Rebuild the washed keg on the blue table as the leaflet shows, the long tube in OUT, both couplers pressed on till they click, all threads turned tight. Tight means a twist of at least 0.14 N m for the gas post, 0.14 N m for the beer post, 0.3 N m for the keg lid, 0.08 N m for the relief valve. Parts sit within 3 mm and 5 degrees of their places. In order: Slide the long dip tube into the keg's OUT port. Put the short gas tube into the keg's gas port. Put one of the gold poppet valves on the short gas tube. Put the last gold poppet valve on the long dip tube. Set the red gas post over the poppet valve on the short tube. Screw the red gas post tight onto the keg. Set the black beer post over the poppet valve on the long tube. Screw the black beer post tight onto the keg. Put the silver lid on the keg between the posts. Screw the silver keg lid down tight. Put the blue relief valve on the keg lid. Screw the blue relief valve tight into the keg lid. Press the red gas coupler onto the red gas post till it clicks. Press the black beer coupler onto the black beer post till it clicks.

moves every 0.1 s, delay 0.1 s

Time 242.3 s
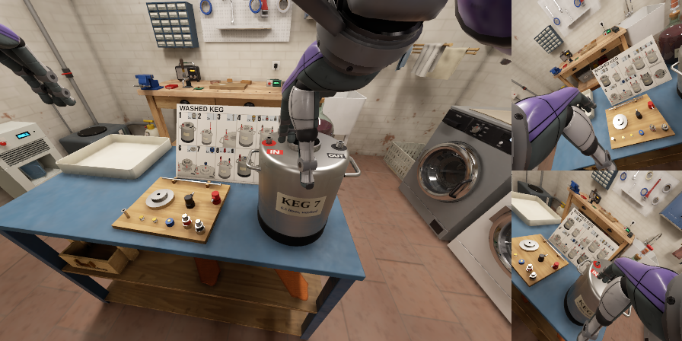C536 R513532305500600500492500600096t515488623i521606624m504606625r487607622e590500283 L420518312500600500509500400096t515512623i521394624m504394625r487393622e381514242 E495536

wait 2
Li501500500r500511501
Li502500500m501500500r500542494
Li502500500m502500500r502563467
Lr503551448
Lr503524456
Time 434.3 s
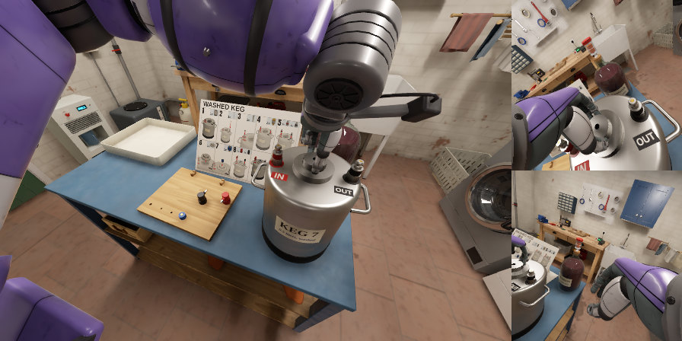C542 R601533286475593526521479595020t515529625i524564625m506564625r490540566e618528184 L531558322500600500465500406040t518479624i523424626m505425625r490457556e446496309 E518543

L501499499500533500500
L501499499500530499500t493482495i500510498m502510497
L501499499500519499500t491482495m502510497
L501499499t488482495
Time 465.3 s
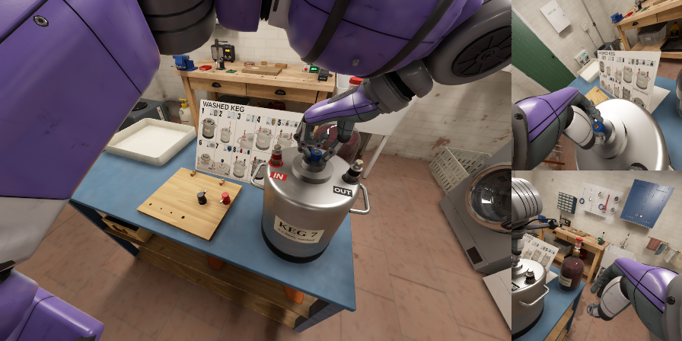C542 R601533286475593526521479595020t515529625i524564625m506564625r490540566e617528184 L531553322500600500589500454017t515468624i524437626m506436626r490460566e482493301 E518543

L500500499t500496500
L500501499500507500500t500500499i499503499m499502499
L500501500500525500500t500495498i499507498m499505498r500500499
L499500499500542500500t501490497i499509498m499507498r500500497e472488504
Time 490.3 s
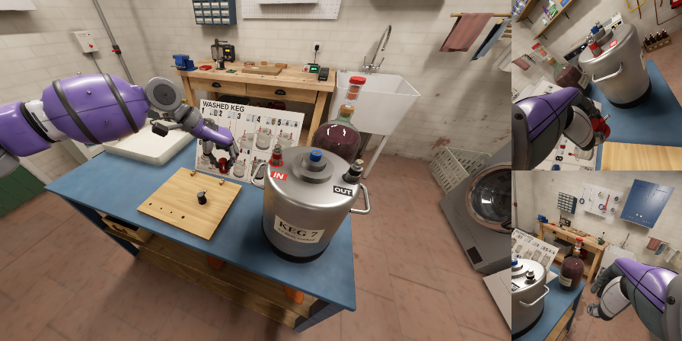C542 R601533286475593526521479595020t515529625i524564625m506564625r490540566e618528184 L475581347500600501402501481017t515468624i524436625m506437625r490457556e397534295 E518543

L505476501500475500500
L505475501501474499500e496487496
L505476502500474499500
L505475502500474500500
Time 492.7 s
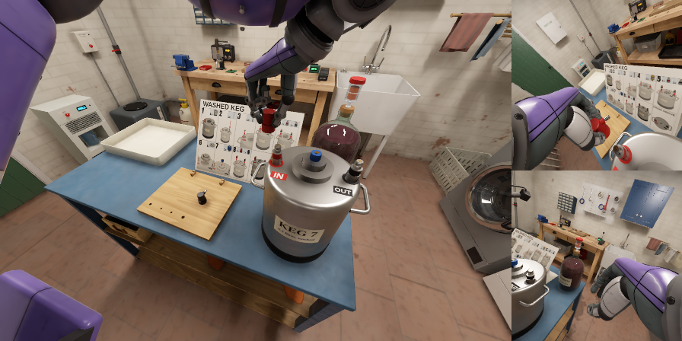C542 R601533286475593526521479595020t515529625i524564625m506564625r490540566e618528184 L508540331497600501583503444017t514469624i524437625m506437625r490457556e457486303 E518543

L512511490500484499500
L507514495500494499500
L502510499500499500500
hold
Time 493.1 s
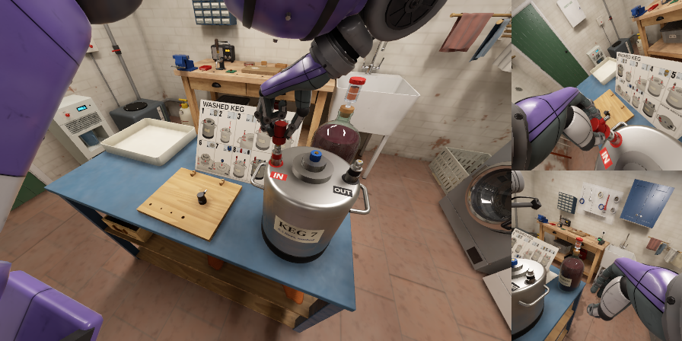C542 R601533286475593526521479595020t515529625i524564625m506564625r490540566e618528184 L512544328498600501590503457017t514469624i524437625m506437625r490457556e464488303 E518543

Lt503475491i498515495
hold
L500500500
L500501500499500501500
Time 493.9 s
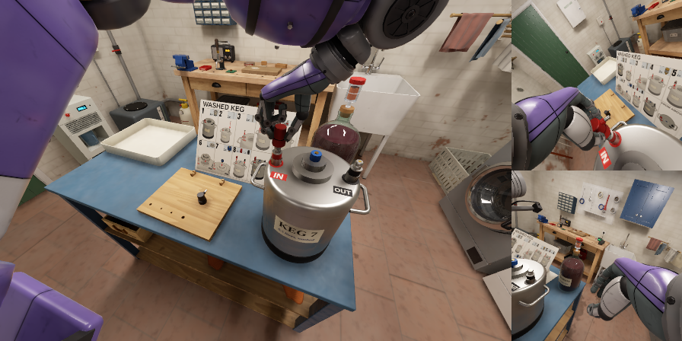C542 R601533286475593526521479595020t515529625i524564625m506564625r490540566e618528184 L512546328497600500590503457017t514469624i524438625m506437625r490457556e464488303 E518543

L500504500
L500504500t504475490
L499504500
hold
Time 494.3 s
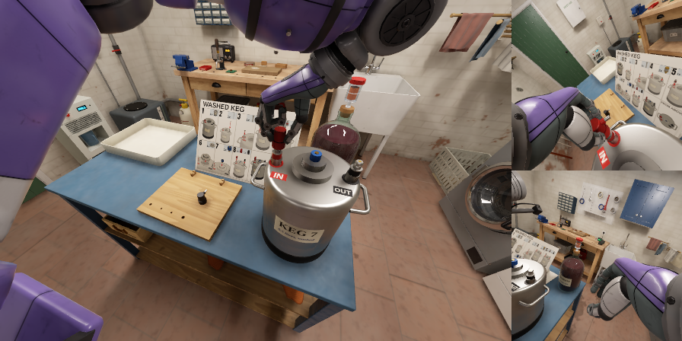C542 R601533286475593526521479595020t515529625i524564625m506564625r490540566e618528184 L512547329497600501590503457017t515469624i524437625m506437625r490457556e464489304 E518543

hold
hold
L500502500t504475491i496516494
L500504500
L500505500
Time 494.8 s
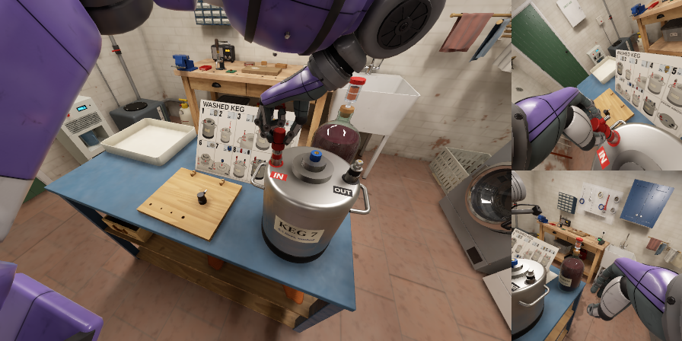C542 R601533286475593526521479595020t515529625i524564625m506564625r490540566e618528184 L512548329497600500590503457017t515469624i524437625m506437625r490457556e464489304 E518543

L501506500
L501506500
L500506500
L501507500
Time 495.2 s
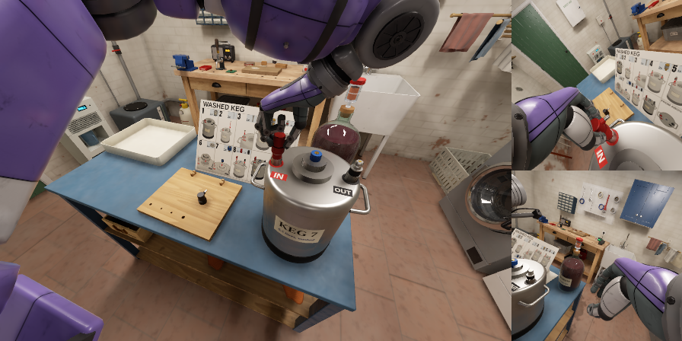C542 R601533286475593526521479595020t515529625i524564625m506564625r490540566e618528184 L512550329497600501590503457017t516469624i523437625m506438624r490457556e464491305 E518543

L501510500
L501512500
L501514500t502474489i499514495m499512495
L501516500
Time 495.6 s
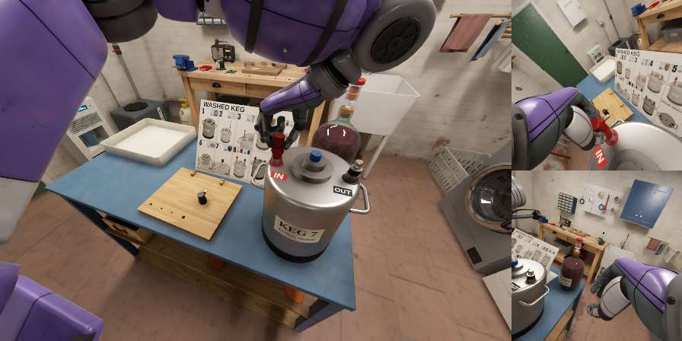C542 R601533286475593527521478595020t515529625i524564625m506564625r490540566e618528184 L512551329497600501590504457017t516469624i523437625m506438624r490457556e465491305 E518543

L501518500
L501518500
L501517501
L500512501
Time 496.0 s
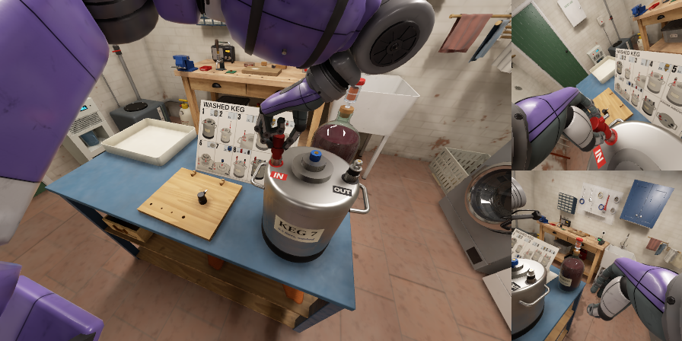C542 R601534286475593527521478595020t515529625i524564625m506564625r490540566e618528184 L512551329497600502590504457016t516468623i524436625m505437624r490457556e465491306 E518543

L500507501
L500502501
L500498500e501496497
L500495500
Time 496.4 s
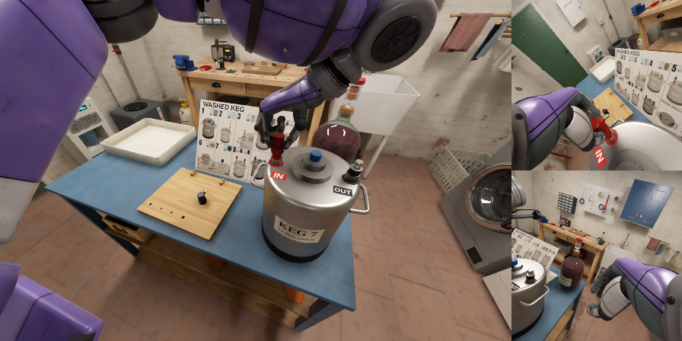C542 R601533286475593526521479595020t515529625i524564625m506564625r490540566e618528184 L512551328497600501590503457016t515468623i524437625m505438625r490457556e464490305 E518543

L500494500
L500494500500500500500
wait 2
L500497500t501487496i499507498m500506497
L500499500t500501500i500501500m500501500
Li500499500m500499500
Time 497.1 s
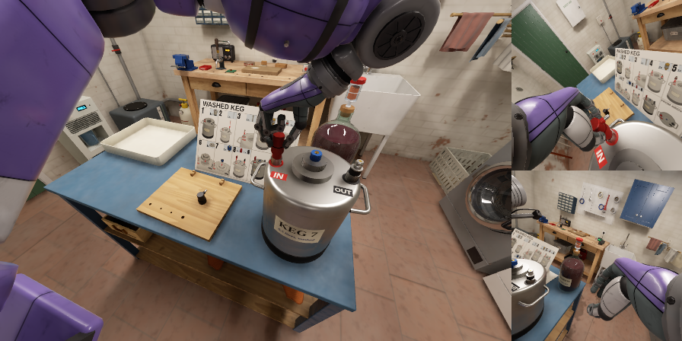C542 R601533286475593526521479595020t515529625i524564625m506564625r490540566e618528184 L512550328496600500590504457017t515469623i524437625m505438625r490457556e465490304 E518543

L501497500t500501500i500498500m500498500
L501488500t500501500i500498500m500498500
L499477500500502500500t500502500i500497500m500497500
L495473503500510500500t500508500i500492500m500491500r500501504
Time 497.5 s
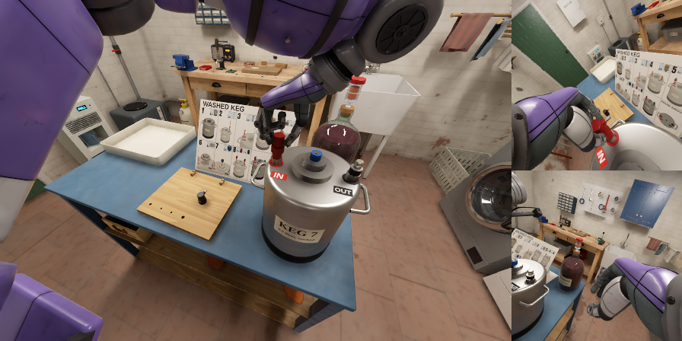C542 R601533286475593526521479595020t515529625i524564625m506564625r490540566e618528184 L512546329497600501590503456022t515471624i525434625m505435625r490457556e464488303 E518543

L490475507500519500500t500509501m501491500r500501505
L483485512499523500500i499495500r500501505
L478494517499525501500i499498500r500501505e462498500
L476499519500527500500r500501505e457501500
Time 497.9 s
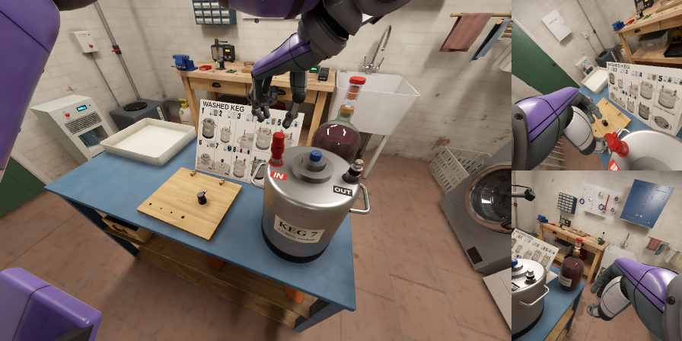C542 R601533286475593526521479595020t515529625i524564625m506564625r490540566e617528184 L506537333497600501574503433039t515480624i524427625m506426625r490459561e451485302 E518543

L477500518500526500500r500501504
L476501517500526500500
L476503517500526500500
L476506515500526500500e454524500
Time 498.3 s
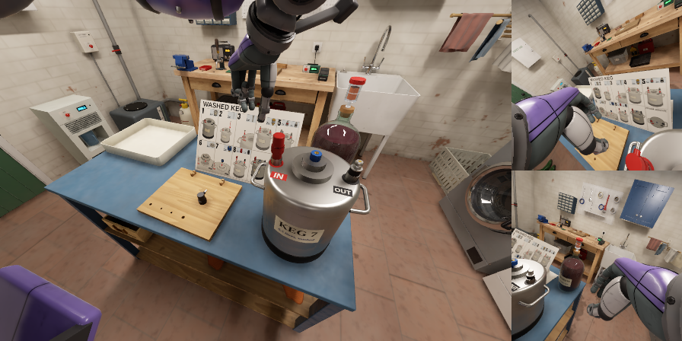C542 R601533286475593526521479595020t515529625i524564625m506564625r490540566e618528184 L496538340497600502542503409040t515481625i524426625m506425625r490460566e431489302 E518543

L475509514499526500500e453534501
L475513512499526500500e455537498
L476516510500526500500
L477518508500526500500
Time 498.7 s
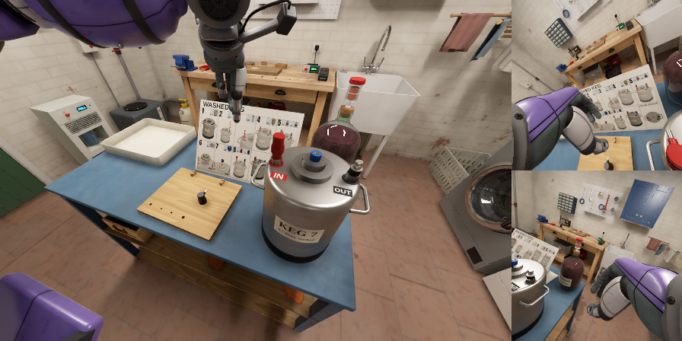C542 R601534286475593526521479595020t515529625i524564625m506564625r490540566e618528184 L485543346498600502504502400040t515481625i524426625m506425625r490460566e412504300 E518543

L479520506500527500500
L480521504500527500500
L480522502499526500500
L481524501499526500500
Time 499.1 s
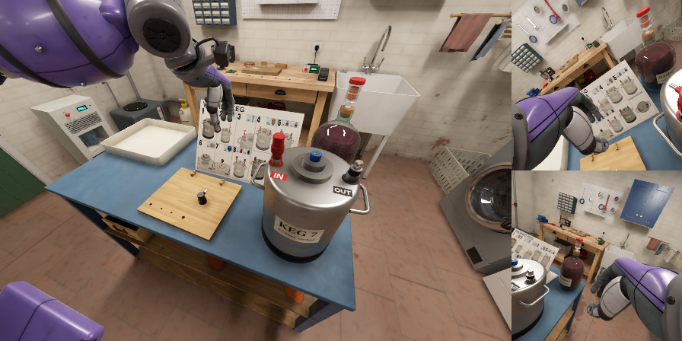C542 R601534286475593526521479595020t515529625i524564625m506564625r490540566e618528184 L477550349498600503469502405040t515481625i524426625m506425625r490460566e401513295 E518543

L482525501500527500500
L483525500500527500500
L483525499499526500500
L484525499499526500500
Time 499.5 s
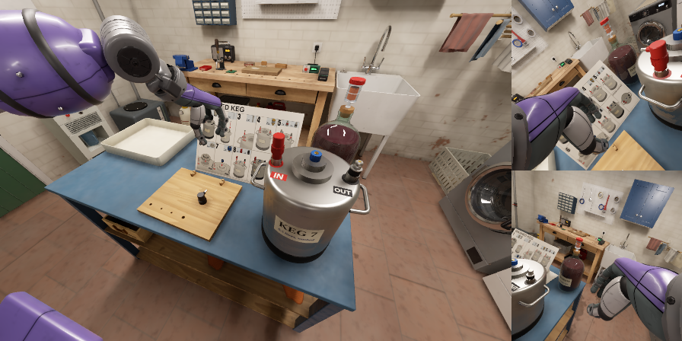C542 R601534286475593526521479595020t515529625i524564625m506564625r490540566e618528184 L470561349499600502434501424040t515481625i524426625m506425625r490460566e392522288 E518543

L485525499500526500500
L485525498500527500500
L484525498500527501500e499504501
L485526499500526501500
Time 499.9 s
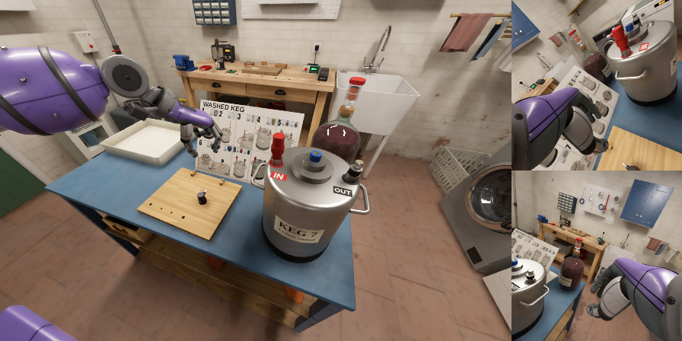C542 R601534286475593526521479595020t515529625i524564625m506564625r490540566e618528184 L462573348500600501408501460040t515481625i524426625m506425625r490460566e389527286 E518543

L486527499500526500500
L487527499500527500500
L488527499500527501500
L490529499499526501500
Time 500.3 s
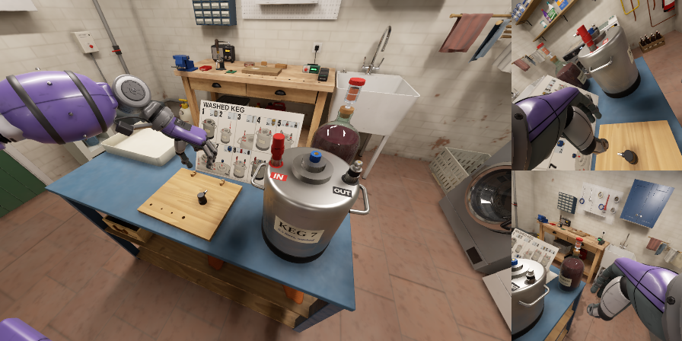C542 R601534286475593526521479595020t515529625i524564625m506564625r490540566e618528184 L457584347501600501400501493040t515481625i524426625m506425625r490460566e391530288 E518543

L491531499499523500500e514506516
L492538499500514500500
L494543499
L496539499
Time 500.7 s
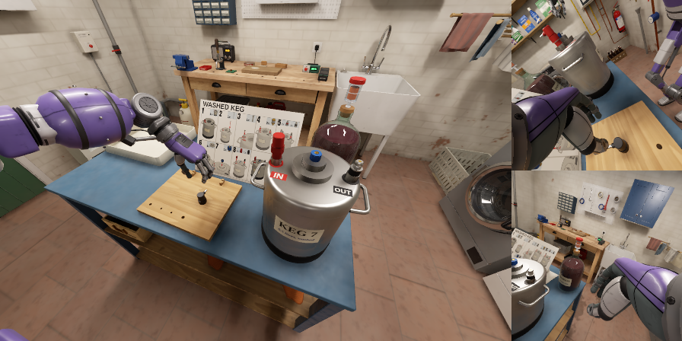C542 R601533286475593526521479595020t515529625i524564625m506564625r490540566e617528184 L452597347501600500403501525040t515481625i524426625m506425625r490460566e396533294 E518543

L498529500
L500515500
L500505500
hold
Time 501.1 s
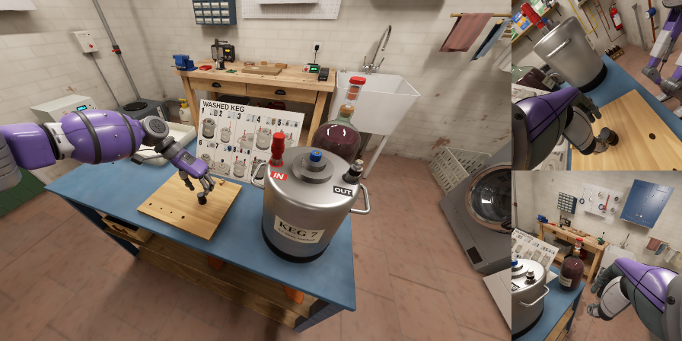C542 R601533286475593526521479595020t515529625i524564625m506564625r490540566e618528184 L451610346500600500403500525040t515481625i524426625m506425625r490460566e398537295 E518543

hold
L500506500
L499513500
L499517500
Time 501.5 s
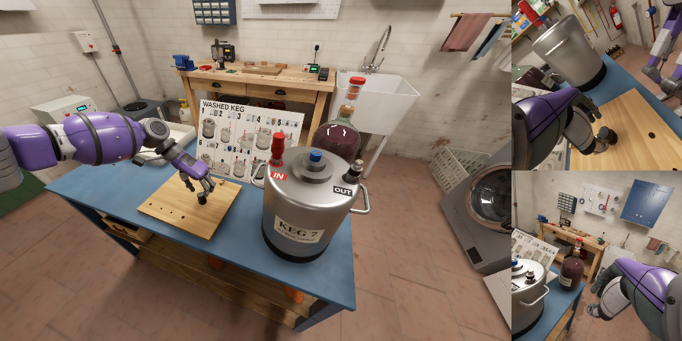C542 R601533286475593526521479595020t515529625i524564625m506564625r490540566e618528184 L451613347500600500403500525040t515481625i524426625m506425625r490460566e398538296 E518543

L500518500e505504504
L500516500
L500512500
L500508499
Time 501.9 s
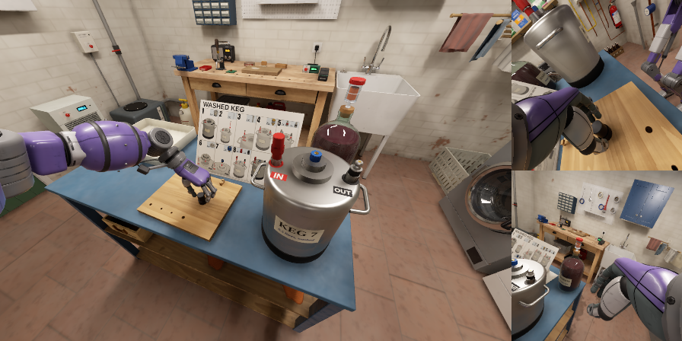C542 R601534286475593526521479595020t515529625i524564625m506564625r490540566e617528184 L451620347500600500403500525040t515481625i524426625m506425625r490460566e400540297 E518543

hold
hold
Lt500497500i500503500m500503500
Lt500494500i500505500m500505500
Li500505500m500505500
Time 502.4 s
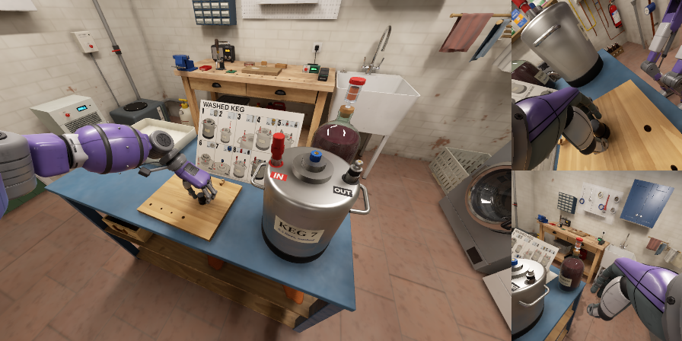C542 R601534286475593526521479595020t515529625i524564625m506564625r490540566e618528184 L451621346500600500403500525037t515479625i524428625m506427625r490460566e400541297 E518543

Lt500495500i500505500m500505500
Lt500495500i500505500m500505500
Li500505500m500505500
Lt500495500i500505500m500505500
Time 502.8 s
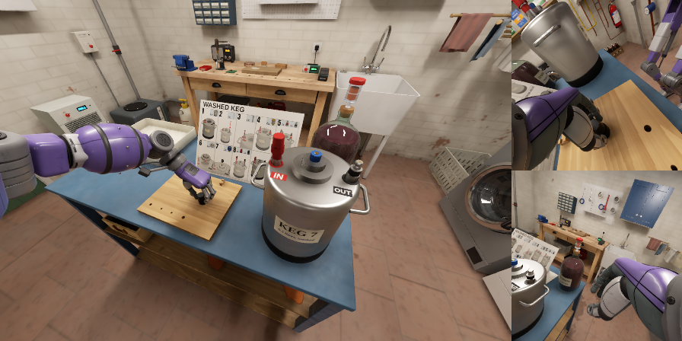C542 R601534286475593526521479595020t515529625i524564625m506564625r490540566e618528184 L451621346500600500403500525023t515472625i524435625m506434625r490460566e400541297 E518543

Lt500495500i500505500m500505500
Lt500499500i500501500m500501500
Lt500489496i499505498m500505497r500500499
Lt502478492i498509496m500509495r500500497
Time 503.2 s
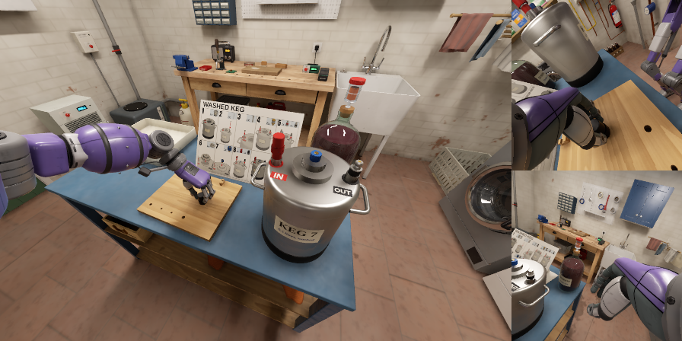C542 R601534286475593526521479595020t515529625i524564625m506564625r490540566e618528184 L451621346500600500403500525020t515471625i524437626m506436625r490460566e400541297 E518543

Lt503471488i498513495m500513494
L500499500t503473490r500500497
L500497500i498514496r500500497
L500493500m499513494
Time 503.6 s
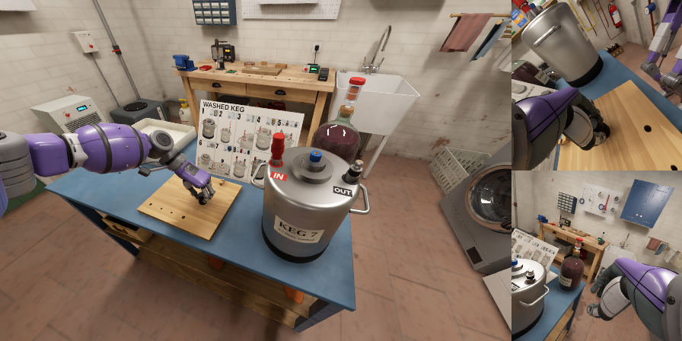C542 R601534286475593526521479595020t515529625i524564625m506564625r490540566e618528184 L451620346500600500403500525017t515468624i524437625m507437625r490460562e400541297 E518543

L500489500i498514495r500500497
L500486500
L500485500r500499497
L500487500
